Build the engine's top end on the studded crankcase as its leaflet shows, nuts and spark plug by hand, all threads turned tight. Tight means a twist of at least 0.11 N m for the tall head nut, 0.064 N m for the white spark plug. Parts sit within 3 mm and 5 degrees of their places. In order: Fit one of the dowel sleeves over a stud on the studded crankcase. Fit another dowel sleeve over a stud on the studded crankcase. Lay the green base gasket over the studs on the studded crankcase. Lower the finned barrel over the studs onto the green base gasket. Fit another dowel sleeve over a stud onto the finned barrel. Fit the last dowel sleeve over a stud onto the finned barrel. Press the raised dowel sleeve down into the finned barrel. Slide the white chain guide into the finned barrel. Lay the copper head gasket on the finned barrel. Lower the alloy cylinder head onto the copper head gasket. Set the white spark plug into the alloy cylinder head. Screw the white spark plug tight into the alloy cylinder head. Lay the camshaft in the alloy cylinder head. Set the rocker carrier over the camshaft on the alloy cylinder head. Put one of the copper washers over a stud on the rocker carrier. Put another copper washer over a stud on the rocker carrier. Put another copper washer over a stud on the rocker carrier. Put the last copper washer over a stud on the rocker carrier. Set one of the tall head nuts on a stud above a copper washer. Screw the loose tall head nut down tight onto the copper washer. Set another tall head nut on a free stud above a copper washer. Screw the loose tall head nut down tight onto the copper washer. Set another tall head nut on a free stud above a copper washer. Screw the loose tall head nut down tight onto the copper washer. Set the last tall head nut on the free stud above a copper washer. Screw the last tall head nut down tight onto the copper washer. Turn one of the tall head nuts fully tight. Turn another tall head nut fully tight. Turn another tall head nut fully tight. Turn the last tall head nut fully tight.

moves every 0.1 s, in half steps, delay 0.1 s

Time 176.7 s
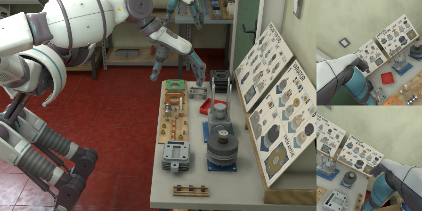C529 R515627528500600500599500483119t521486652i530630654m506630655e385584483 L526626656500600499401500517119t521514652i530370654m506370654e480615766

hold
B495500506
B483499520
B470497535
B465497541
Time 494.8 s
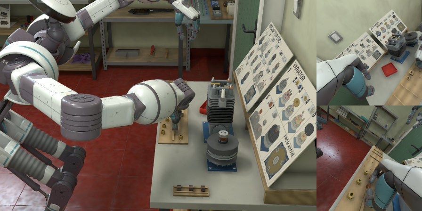C529 R516719600500600503506497600008t524538633i526579635m509554593e446639490 L534649679500600499408500539011t521464653i523420655m509446593e450626784

hold
Ri500499501
R500502500t500504501i500496501
hold
R500504498t500504500i500495500
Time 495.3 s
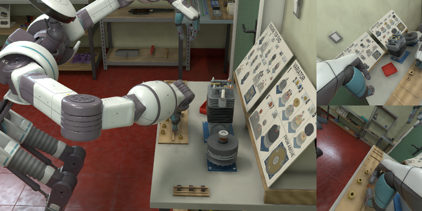C529 R516719600500600503506497600005t524540633i526577635m509554593e446639491 L533649679500600499408500539011t521464653i523420655m509446593e450626784

Rt500503500i500495500
Ri500495500
Rt500499499i500499499
Rt501501498i501497498m500500497
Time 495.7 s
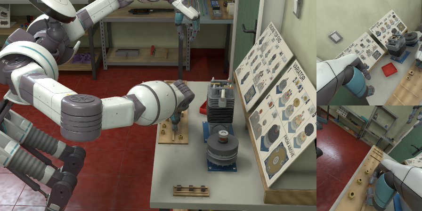C529 R516718600500600503506497600002t524542634i527573636m509554593e446639490 L533649679500600499408500539011t521464653i523420655m509446593e450626784

Rt501503497i501496497m500499496
hold
Rt501505499m500500496
Rm500500496
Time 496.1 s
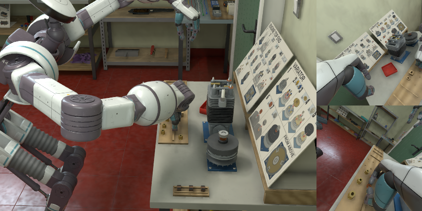C529 R516719600500600503506497600002t524541632i527573635m509553589e446639490 L533649679500600499408500539011t521464653i523420655m509446593e450626784

Rt500504499m500500496
R500500500m500500496
R500492500
R500484500m500500496
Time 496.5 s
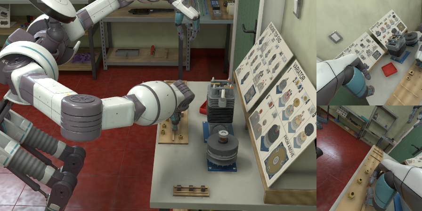C529 R516719600500600503506497600002t524541633i527573635m509554584e446639490 L534649679500600499408500539011t521464653i523420655m509446593e450626784

R500476500t500503499i500497499m500501497
R500470500t500502500i500498500
R502464500500502500500t500502499m500501502
R502460500500504502500m500500503
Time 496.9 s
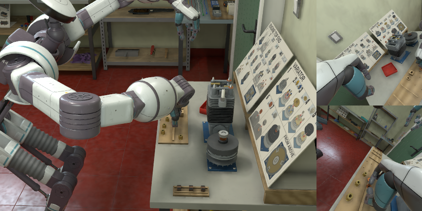C529 R516713600500600503506497600002t524541633i527573635m509555580e445637490 L534649679500600499408500539011t521464653i523420655m509446593e450626784

R502452500500504502500i500497499m500500503
R502446500500504500500
R500444502500506500500
R502444502500506500500
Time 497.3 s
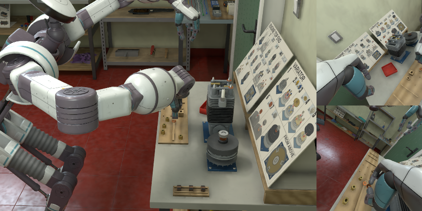C529 R517701600500600503510497599002t524541633i527573636m509555584e443631490 L534649679500600499408500539011t521464653i523420655m509446593e450626784

R504444499500506500500
R504442499500506500500
R504442501500506500500e494484499
R506444501500506500500e496482503
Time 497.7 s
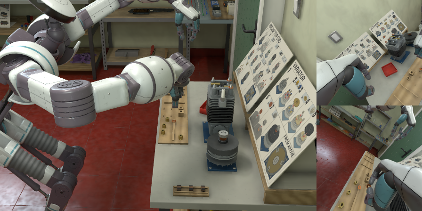C529 R518690600500600504514496599002t524541633i527573636m509555584e442627490 L534649679500600499408500539011t521464653i523420655m509446593e450626784

R508444498500506500500e494480501
R508442500500508500500
R508444500500508500500
R510446500500506502500
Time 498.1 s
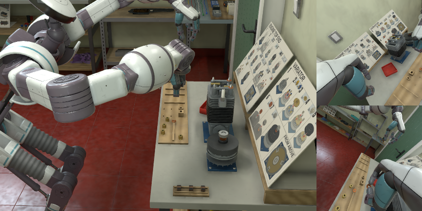C529 R520676600500600504520496598002t524541633i527573636m509555584e440622490 L534649679500600499408500539011t521464653i523420655m509446593e450626784

R512444500500506502500
R515444501500506500500
R516444501500506500500
R517446503500506500500
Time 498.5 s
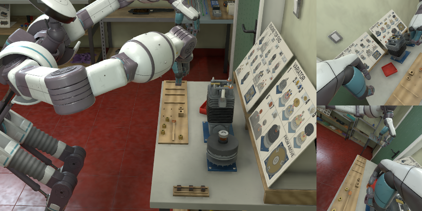C529 R522665600500600504524496597002t524541633i527573636m509555584e440618492 L534649679500600499408500539011t521464653i523420655m509446593e450626784

R523448502500506498500
R525450501498506498500
R531452500498508500500
R535456501500508500500
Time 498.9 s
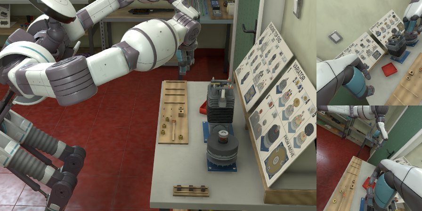C529 R527654600501600503528497596002t524541633i527573636m509555584e442612495 L533649679500600499408500539011t521464653i523420655m509446593e450626784

R541464500500506500500
R545470499500506500500
R551480500500506500500e528496525
R555494501500506500500m500500501
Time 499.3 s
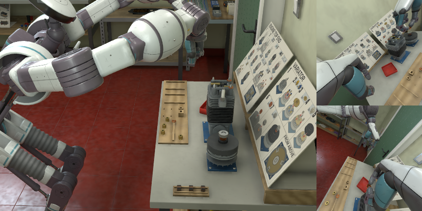C529 R536646600500600504533497594002t524541633i527573636m509555584e445608500 L533649679500600499408500539011t521464653i523420655m509446593e450626784

R555510501500508498500
R551520502500508498500t501503499
R545528501500506498500i501497498m500500499
R541536500500506498500
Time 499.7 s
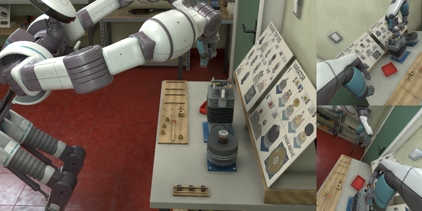C529 R549650600500600503538497592002t524541633i527573636m509555584e453609506 L534649679500600499408500539011t521464653i523420655m509446593e450626784

R535542499i500498499
R527542501500504500500
R516538501m500500501
R510530500
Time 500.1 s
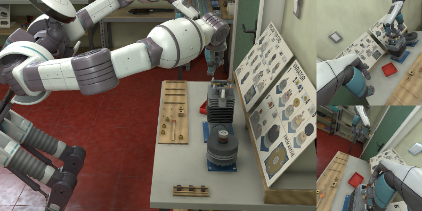C529 R555659600500600503541497591002t524541633i527573635m509555584e456612508 L534649679500600499408500539011t521464653i523420655m509446593e450626784

R504518499
hold
hold
hold
hold
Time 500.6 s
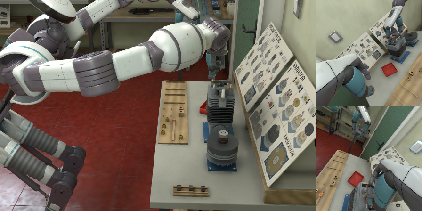C529 R555661600500600503541497591002t524541633i527573635m509555584e457613508 L533649679500600499408500539011t521464653i523420655m509446593e450626784

R500502500500500498500
R502504500
R502506502
R500508502
R500510500
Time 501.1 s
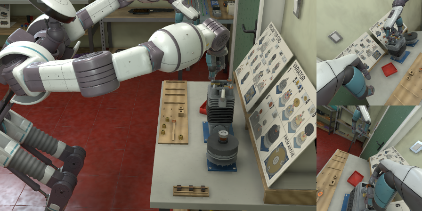C529 R556662600501600503541497591002t524541633i527573635m509555584e457613508 L533649679500600499408500539011t521464653i523420655m509446593e450626784

R500510500
R500510500
R500510500
R500510500
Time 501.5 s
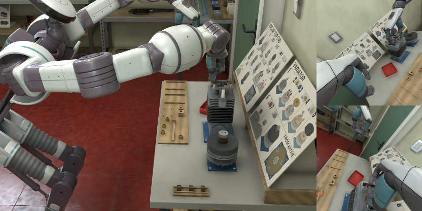C529 R556664600501600503541497591002t524541633i527573636m509555584e457614507 L534649679500600499408500539011t521464653i523420655m509446593e450626784

R500508500
hold
hold
hold
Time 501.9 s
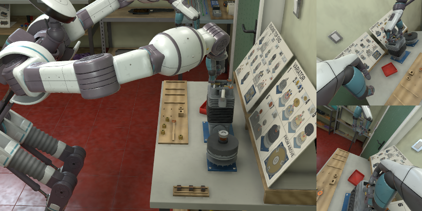C529 R556665600501600503541497591002t524541633i527573636m509555584e457615507 L534649679500600499408500539011t521464653i523420655m509446593e450626784

Rt500501500
Rt499500500i500499500
Rt500499500i500501500
hold
Rt501498500i500503500
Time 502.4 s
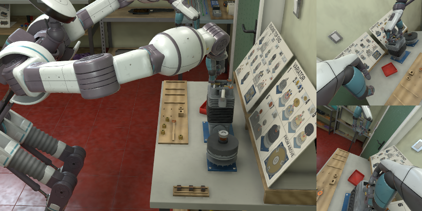C529 R556665600501600503541497591003t524541633i527573636m509555584e457615507 L534649679500600499408500539011t521464653i523420655m509446593e450626784

Rt500496500i499505500m500500504
Rt500497500m500500506
Rm500500506
Rm500500504
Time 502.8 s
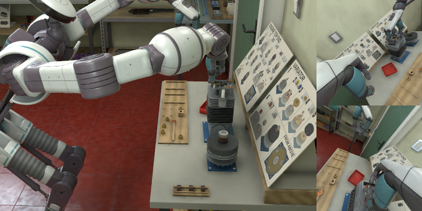C529 R556665600501600503541497591008t524538633i526578636m509554588e457615507 L534649679500600499408500539011t521464653i523420655m509446593e450626784

Rm500500503
R500492500
R500474500
R498458500
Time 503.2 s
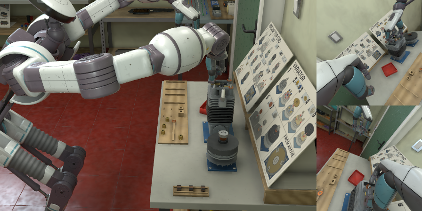C529 R556665600501600503541497591009t524537633i526578636m509554592e457614507 L534649679500600499408500539011t521464653i523420655m509446593e450626784

R498452500
R500462500
R502482500500502500500
hold
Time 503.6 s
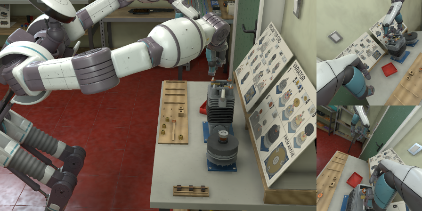C529 R555655600501600503541497591009t524537633i526578636m509554593e456611508 L533649679500600499408500539011t521464653i523420655m509446593e450626784

hold
hold
hold
R482482504500498500500 L500500520
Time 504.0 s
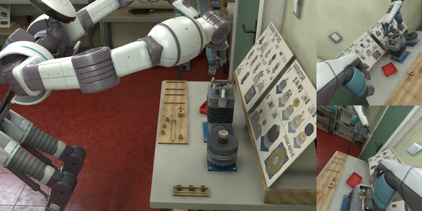C529 R556656600501600503542497591009t524537633i526578636m509554593e456611508 L534649679500600499408500539011t521464653i523420655m509446593e450626784

R463466508500494500500 L502500540
R440458514500492500500 L502498549500498500500
R420468518500490500500 L501498545
R412498518500488500500e467504466 L501500526
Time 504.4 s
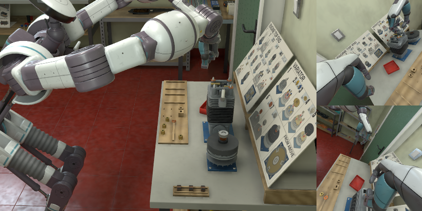C529 R546649602502600503537496593009t524537633i526578636m509554593e453608506 L534649687500600499408500539011t521464653i523420655m509446593e447628787

R415532515500486502500
R429564512500486502500 L502500498502500500500
R443582510502486502500
R455592509502486502500
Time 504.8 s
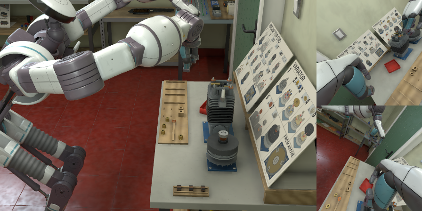C529 R529657606502600503528497596009t524537633i526578636m509554593e446610499 L534649689500600500408500539011t521464653i523420655m509446593e445629788

R467596507500486502500 L500500500
R476598505500486502500
R480602504500486502500e513550493
R486604503500486502500e515554495
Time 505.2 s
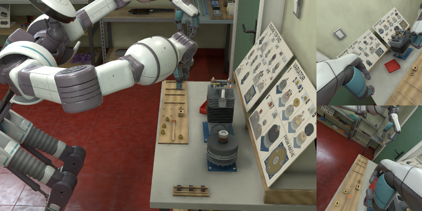C529 R522678607501600504518496598009t524537633i526578636m509554593e446619495 L534649689500600500408500539011t521464653i523420655m509446593e445629788

R490602502500488502500
R492598502500488500500
R494592501500490500500
R498576500500492500500
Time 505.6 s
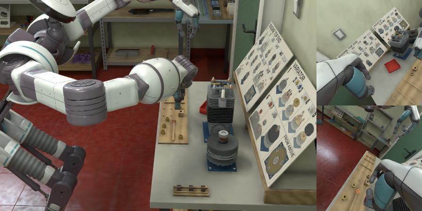C529 R520700607500600504509496600009t524537633i526578636m509554593e449629495 L534649689500600500408500539011t521464653i523420655m509446593e445629788

R498558500500494500500
R498530500
R500510500
hold
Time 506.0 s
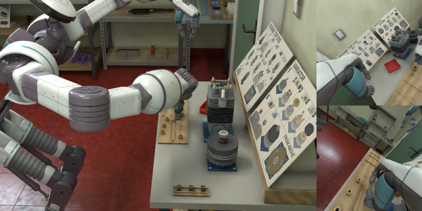C529 R520710608500600504505496600009t524537633i526578636m509554593e451635495 L534649689500600500408500539011t521464653i523420655m509446593e445629788

hold
R491518506
R482538512
R484544509
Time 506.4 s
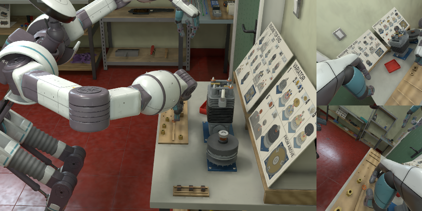C529 R518713608500600504505496600009t524537633i526578636m509554593e451635495 L534649689500600500408500539011t521464653i523420655m509446593e445629788

R493534506
R498518500
R500506500
hold
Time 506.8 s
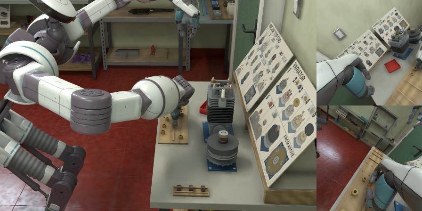C529 R517719609500600504505496600009t524537633i526578635m509554593e452637496 L534649689500600500408500539011t521464653i523420655m509446593e445629788

Rt500501500
Rt500502500i500498500
Rt500505500i501495500
hold
R500502500i501495500
R500504500t500499500i500498500
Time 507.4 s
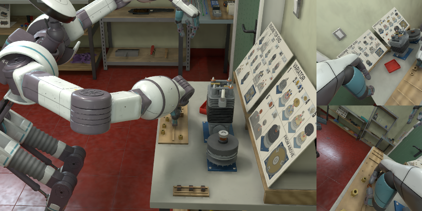C529 R517719609500600504505496600003t524541633i527574635m509554593e452637496 L534649689500600500408500539011t521464653i523420655m509446593e445629788

Rt500500499i500498499m500500499
Rt500502498i500497498m500500496
Rt501504498i501496498
Rm500500496
Rm500500496
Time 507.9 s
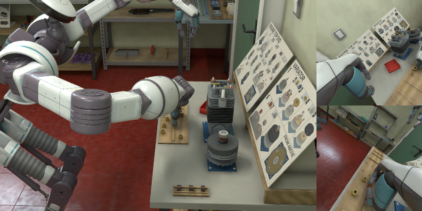C529 R517719610500600504505496600003t524541632i527574635m509555589e452637496 L534649689500600500408500539011t521464653i523420655m509446593e445629788

Ri500495498m500500496
R500502498m500500496
hold
R500500500m500500496
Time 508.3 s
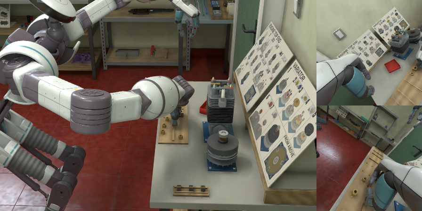C529 R517719609500600504505496600003t525540632i527573635m509555584e452637496 L534649689500600500408500539011t521464653i523420655m509446593e445629788

R500492500
R502484500t500505499m500500496
R502476500500502500500t500503499i501497499m500501498
R500470500t499502499i500498499m500501500
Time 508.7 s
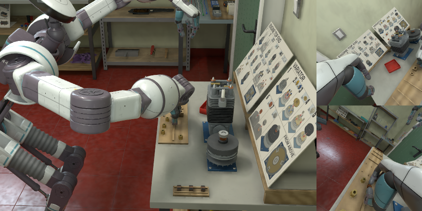C529 R517717609500600504505496600003t524540633i527573635m509555580e452637496 L534649689500600500408500539011t521464653i523420655m509446593e445629788

R500464500500502500500t500502499m500500503
R500458500500502500500m500499504
R502452500500504500500
R502448498500504500500
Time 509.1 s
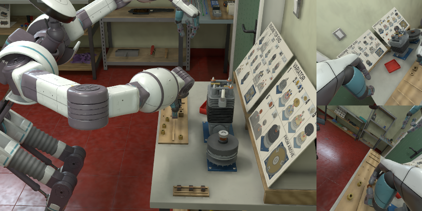C529 R517707609500600504508496600003t524540633i527573635m509554583e450632495 L534649689500600500408500539011t521464653i523420655m509446593e445629788

R502444498500506500500
R502442498500506500500
R504442497500506500500
R505444497500506500500m500500501
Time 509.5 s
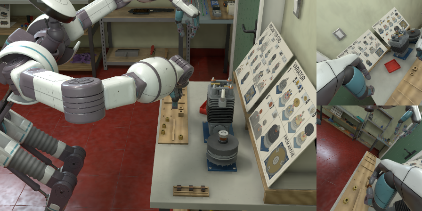C529 R517696609500600504511496599003t524540633i527573635m509554583e448627494 L534649689500600500408500539011t521464653i523420655m509446593e445629788

R507442496500506500500
R509442496500506502500
R509444494500508502500e492480500
R511444494500508500500e492482500
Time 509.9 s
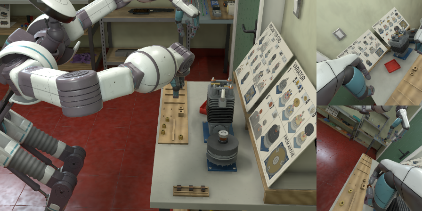C529 R519684608500600504516496599003t524540633i527573635m509554584e446622494 L534649689500600500408500539011t521464653i523420655m509446593e445629788

R511444492498506500500e494482501
R513444491498506500500e495478503
R514444491500506500500
R518448488500506500500
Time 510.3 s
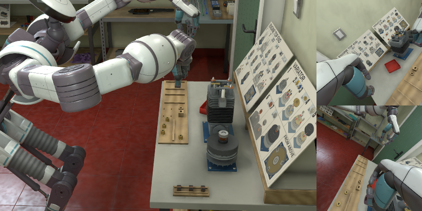C529 R522671606500600503521497598003t524540633i527573635m509554584e445617495 L534649689500600500408500539011t521464653i523420655m509446593e445629788

R520448488500506500500
R522448487500508500500
R525450485500508500500
R527452482500506500500
